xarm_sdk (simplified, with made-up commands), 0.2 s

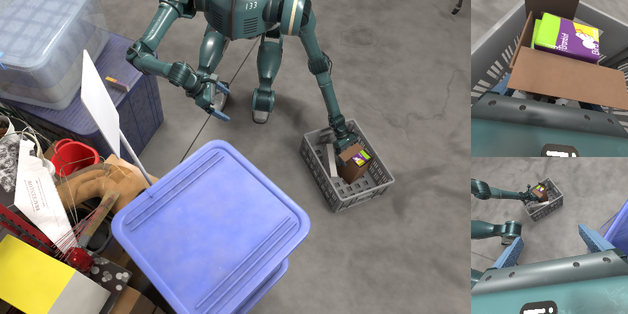R 468 50 685, -16 68 -71, 97 23 0, 110. L 226 629 131, 50 57 -65, 75 -66 0, 98. Camera 1244 249 1703, -49 -10 -87, -22 97 1
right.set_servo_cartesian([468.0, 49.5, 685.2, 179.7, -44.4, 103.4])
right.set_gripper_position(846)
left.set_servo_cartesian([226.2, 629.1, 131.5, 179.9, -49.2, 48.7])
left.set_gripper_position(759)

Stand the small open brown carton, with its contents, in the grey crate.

right.set_servo_cartesian([467.9, 49.5, 685.2, 179.7, -44.4, 103.4])
left.set_servo_cartesian([225.5, 628.9, 131.5, 180.2, -48.8, 48.4])
left.set_gripper_position(845)
